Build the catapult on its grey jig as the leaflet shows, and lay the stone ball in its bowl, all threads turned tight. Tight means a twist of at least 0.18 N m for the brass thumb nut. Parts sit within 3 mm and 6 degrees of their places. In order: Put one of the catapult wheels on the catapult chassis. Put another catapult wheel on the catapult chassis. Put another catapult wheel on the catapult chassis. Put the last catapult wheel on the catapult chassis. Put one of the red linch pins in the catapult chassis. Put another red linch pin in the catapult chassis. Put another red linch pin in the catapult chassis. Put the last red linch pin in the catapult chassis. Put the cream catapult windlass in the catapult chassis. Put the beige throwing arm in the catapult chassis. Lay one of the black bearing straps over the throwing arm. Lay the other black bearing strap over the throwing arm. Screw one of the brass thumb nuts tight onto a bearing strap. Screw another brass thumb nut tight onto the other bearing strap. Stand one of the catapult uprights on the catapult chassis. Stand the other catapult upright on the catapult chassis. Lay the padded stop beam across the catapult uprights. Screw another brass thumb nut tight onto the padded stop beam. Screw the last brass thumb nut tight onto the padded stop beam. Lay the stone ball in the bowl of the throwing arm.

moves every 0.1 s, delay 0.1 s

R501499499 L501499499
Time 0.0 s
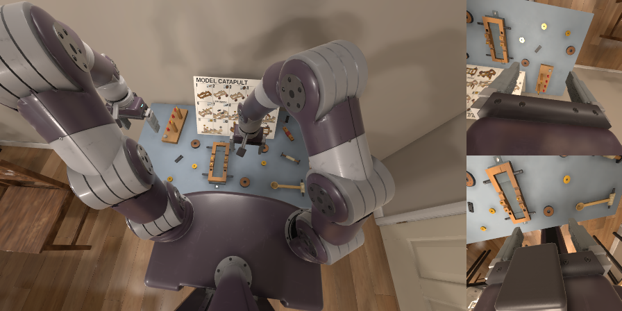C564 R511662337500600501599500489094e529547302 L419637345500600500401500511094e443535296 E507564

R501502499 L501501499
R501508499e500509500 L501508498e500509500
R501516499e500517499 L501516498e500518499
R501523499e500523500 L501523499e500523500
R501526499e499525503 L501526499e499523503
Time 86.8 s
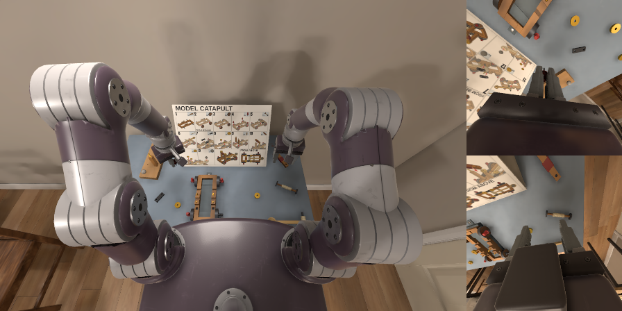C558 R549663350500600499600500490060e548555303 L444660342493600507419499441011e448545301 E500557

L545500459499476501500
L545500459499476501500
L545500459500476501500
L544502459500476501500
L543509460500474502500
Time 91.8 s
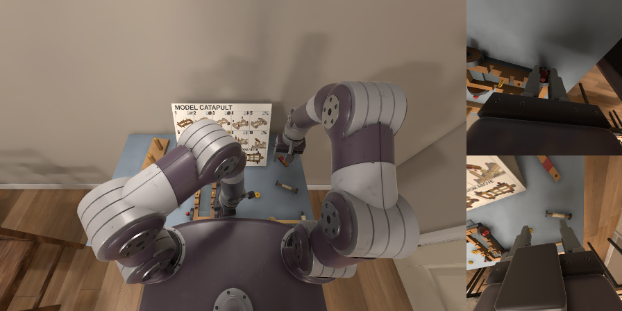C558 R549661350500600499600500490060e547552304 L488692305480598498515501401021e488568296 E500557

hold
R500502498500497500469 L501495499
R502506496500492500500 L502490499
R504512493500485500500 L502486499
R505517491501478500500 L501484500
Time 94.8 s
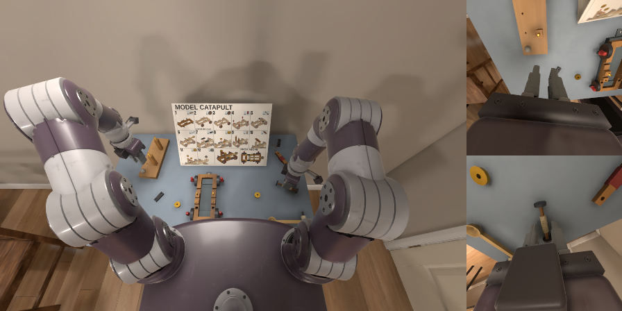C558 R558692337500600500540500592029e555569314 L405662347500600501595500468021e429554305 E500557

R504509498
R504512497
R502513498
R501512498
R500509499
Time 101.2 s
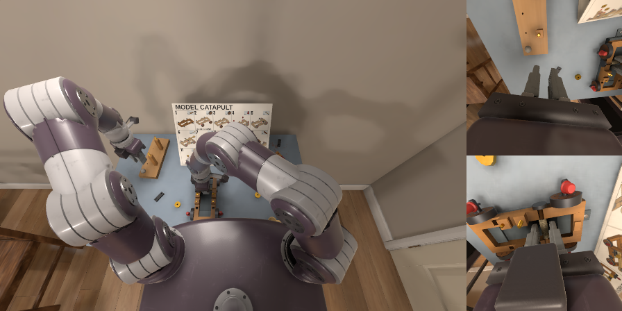C558 R469693331500600500498500600023e499579304 L405662347500600501595500468021e429554305 E500557

R501481499500506501500
R503480498500512500500
R507482498500522500500
R511485497499530501500
R514488496499534502500
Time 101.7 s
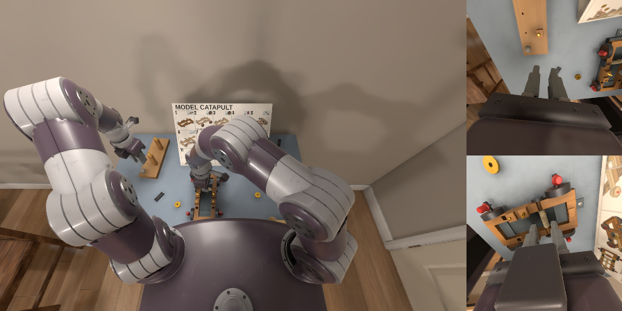C558 R470684330499600501518499598028e503571302 L405662347500600501595500468021e429554305 E500557

R517491496499536501500
R519494495499536501500
R519495495499536501500
R521495495498536501500
R521496494498535501500
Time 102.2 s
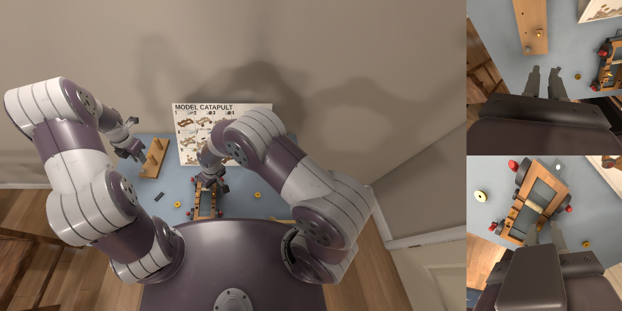C558 R479679329496600501575503566028e509565301 L405662347500600501595500468021e429554305 E500557

R522498494498536501500
R523498494498536501500
R523499495498535501500
R523499494498536501500
R523499494498536501500
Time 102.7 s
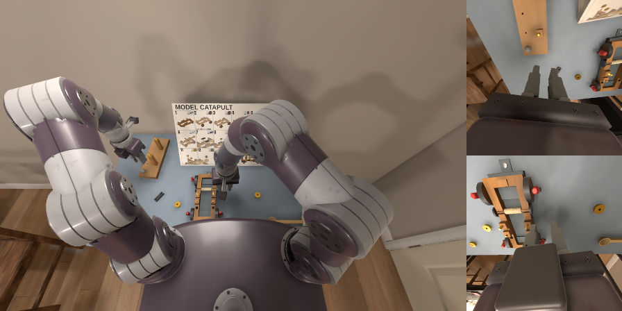C558 R491678326493600500600507505028e516561300 L405662347500600501595500468021e429554305 E500557

R524499494497536501500
R524499494497535501500
R523500494497535501500
R523500494497535501500
R523499494496535501500
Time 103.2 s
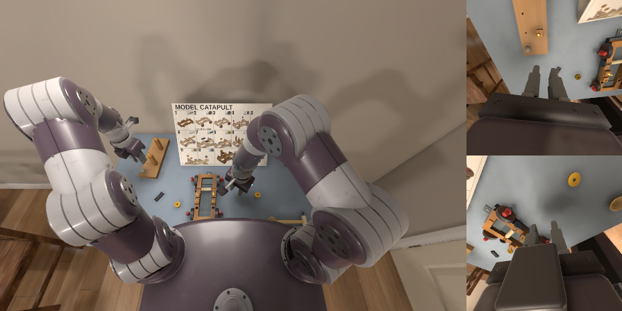C558 R503678324490600500580508441028e524558300 L405662347500600501595500468021e429554305 E500557

R524500494496536501500
R524500494496536501500
R523500494496535501500
R523499494496535501500
R524500494496535501500
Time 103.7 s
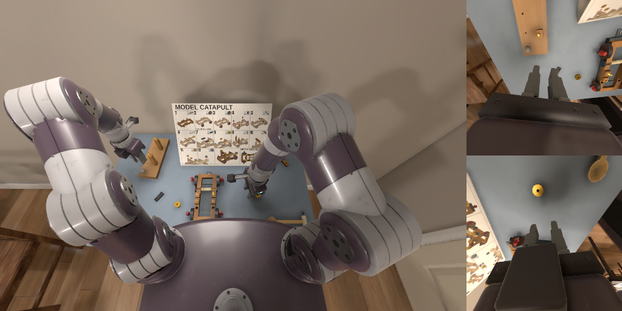C558 R515678321487599500525503403028e532556300 L405662347500600501595500468021e429554305 E500557

R523500494495535501500
R523500494495536501500
R523500494495536501500
R523500494495535501500
R523499494494535500500
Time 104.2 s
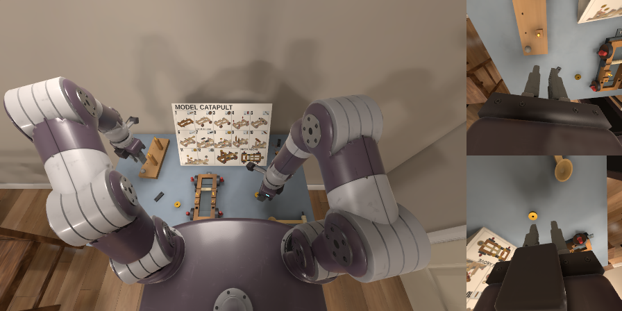C558 R527678319484599500459493409028e541555299 L405662347500600501595500468021e429554305 E500557

R523499494494535500500
R523500494494535501500
R523500494493535501500
R522500494493534501500
R521500494493534501500
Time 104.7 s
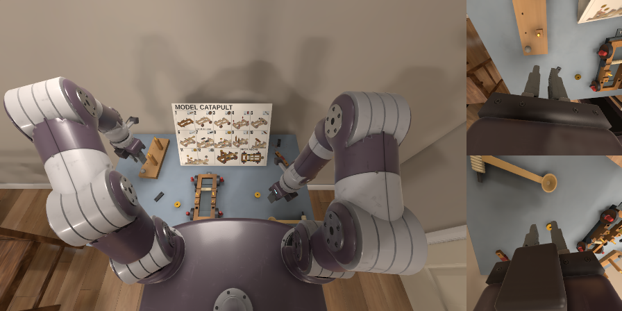C558 R540678316481598500412483456028e550554301 L405662347500600501595500468021e429554305 E500557

R521501494493535500500
R521501492493535500500
R520501492493535501500
R519502491492535501500
R518503491492534501500e520503502 Le500499500
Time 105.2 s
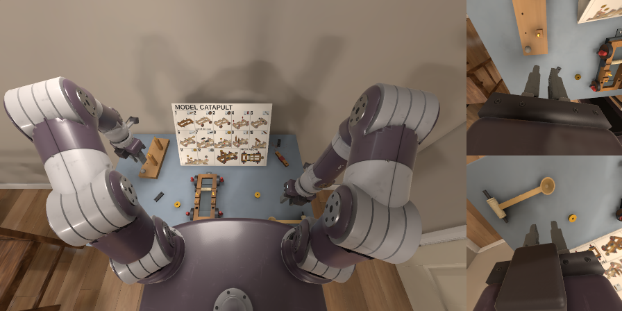C558 R551679313479598500405479522028e561554303 L405662347500600501595500468021e429554305 E500557

R517504490492534501500e520504501
R515504489491535501500e520504501
R514504488491535501500e519505501 Le501501500
R512505487491534500500
R510507485491534500500
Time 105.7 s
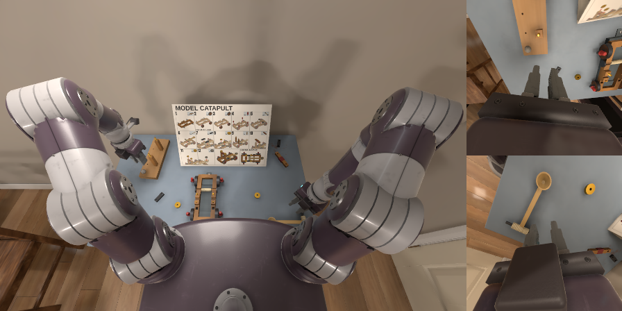C558 R560682308475597500440485578028e572557304 L405663347500600501595500468021e428555305 E500557

R508509483491534501500
R505513483492530501500
R503517485493525500500
R501518491496515500500
R500515496498505500500
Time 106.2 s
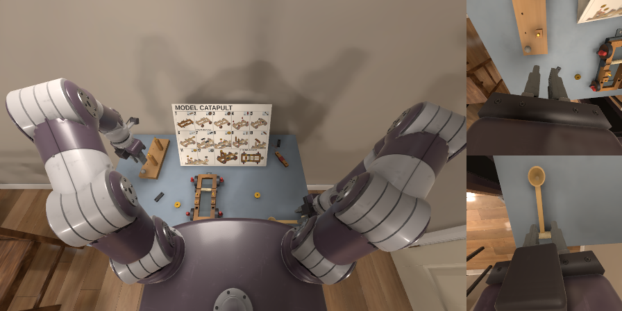C558 R564689300474596500494498600028e581564302 L405662347500600501595500468021e428555305 E500557

R500508498
R500502499
hold
hold
R502504499501500499500
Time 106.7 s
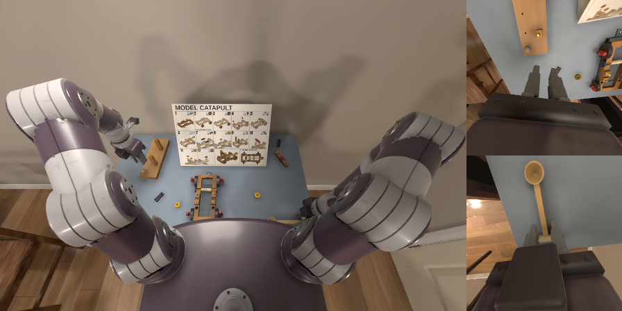C558 R564693299473596499499500600028e583568302 L405663347500600501595500468021e428555305 E500557

R503509498
R502512498501500499500
R502513499
R502512499
R500509499
